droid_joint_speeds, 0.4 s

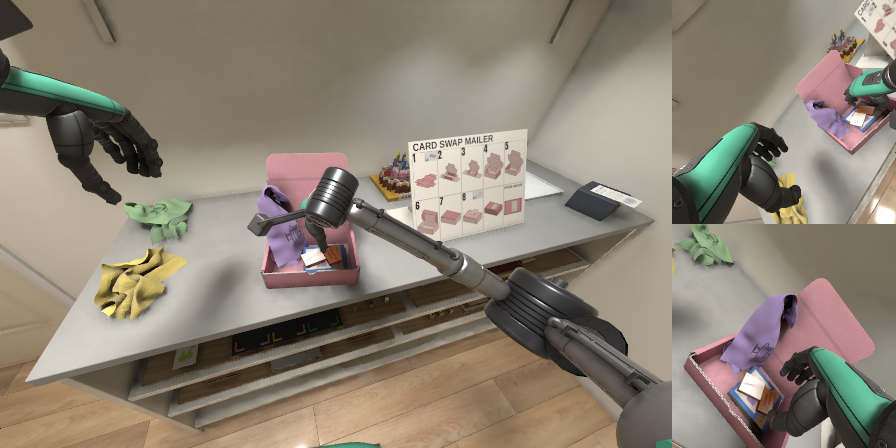R joints 60 23 -57 113 23 -95 46, 513 -11 139, 12 -10 -99, 97 25 9, 52, tips 15 13 124, 21 80 126, 4 81 125, -12 81 122, -27 82 109. L joints 76 63 -30 124 78 -101 37, 442 236 334, 0 1 -100, -98 20 0, 51, tips 15 -14 124, 21 -80 125, 4 -81 125, -13 -81 122, -28 -83 109. Torso joints 233. Base. Head -6 33. Camera 148 -9 493, 75 -9 -66, -10 -99 1

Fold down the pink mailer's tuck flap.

[-0.13, 0.20, 0.24, 0.40, 0.02, -0.11, 0.28, 0.46, 0.000, 0.000, 0.000, 0.000, 0.000, 0.000, 0.000, 0.000, 0.000, 0.000, 0.000, 0.000, 0.000, 0.000, 0.000, 0.00, 0.00, 0.00, 0.00, 0.00, 0.00, 0.00, 0.46, 0.000, 0.000, 0.000, 0.000, 0.000, 0.000, 0.000, 0.000, 0.000, 0.000, 0.000, 0.000, 0.000, 0.000, 0.000, 0.000, 0.000, 0.000, 0.000, 0.00, 0.00]
